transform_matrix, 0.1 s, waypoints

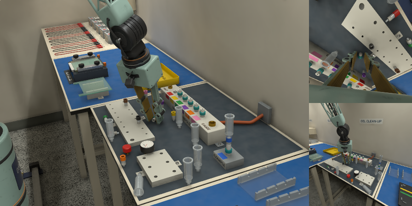R 649 -175 28, 23 16 -96, -57 82 0, 33. Base. Camera 307 -1204 600, 29 85 -44, 93 -35 -7
matrix: -0.788 -0.572 0.226 0.649 -0.550 0.820 0.156 -0.175 -0.275 -0.001 -0.962 0.028; gripper: 0.033
base: 0.000 0.000 0.000

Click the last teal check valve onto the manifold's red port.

matrix: -0.788 -0.572 0.227 0.649 -0.550 0.820 0.156 -0.175 -0.275 -0.001 -0.961 0.028; gripper: 0.000
